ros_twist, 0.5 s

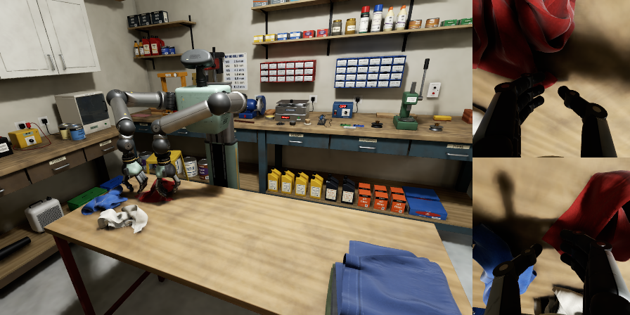R 580 -108 886, -1 0 -100, -36 93 1, 29, tips 0 -24 145, 23 23 146, 0 22 146, -23 22 146. L 548 78 890, -1 -1 -100, -56 83 0, 22, tips 0 20 145, 23 -19 147, 0 -19 146, -23 -18 146. Base. Camera 1333 844 1463, -83 -42 -37, -43 90 -5

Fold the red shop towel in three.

right_twist: {linear: {x: -0.001, y: 0.004, z: -0.043}, angular: {x: 0.00, y: 0.00, z: 0.00}}
right_gripper: {position: 0.029}
right_thumb: {thumb_x: 0.000, thumb_y: 0.000, thumb_z: 0.000}
right_index: {index_x: 0.000, index_y: 0.000, index_z: 0.000}
right_middle: {middle_x: 0.000, middle_y: 0.000, middle_z: 0.000}
right_ring: {ring_x: 0.000, ring_y: 0.000, ring_z: 0.000}
left_twist: {linear: {x: 0.003, y: -0.006, z: -0.042}, angular: {x: 0.00, y: 0.00, z: 0.00}}
left_gripper: {position: 0.022}
left_thumb: {thumb_x: 0.000, thumb_y: 0.000, thumb_z: 0.000}
left_index: {index_x: 0.000, index_y: 0.000, index_z: 0.000}
left_middle: {middle_x: 0.000, middle_y: 0.000, middle_z: 0.000}
left_ring: {ring_x: 0.000, ring_y: 0.000, ring_z: 0.000}
cmd_vel: {linear: {x: 0.000, y: 0.000}, angular: {z: 0.000}}
